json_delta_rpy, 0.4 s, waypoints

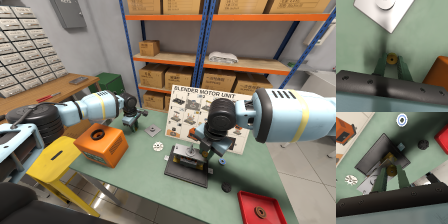R 447 -82 931, 0 0 -100, -60 -80 0, 24. L 607 312 817, -1 0 -100, -99 15 1, 26. Base. Head 12 40. Camera 186 17 1345, 75 15 -64, 20 -98 0

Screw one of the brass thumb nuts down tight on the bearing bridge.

{"right": {"position": {"x": 1.3, "y": -0.5, "z": -1.1}, "rotation": {"roll": -0.5, "pitch": -0.4, "yaw": -48.7}, "grip": 0.13}, "left": {"position": {"x": 0.2, "y": 0.3, "z": -0.9}, "rotation": {"roll": 0.0, "pitch": 0.0, "yaw": 0.1}, "grip": 0.00}, "base": {"forward": -0.2, "left": -0.2, "turn_left": 0.0}}
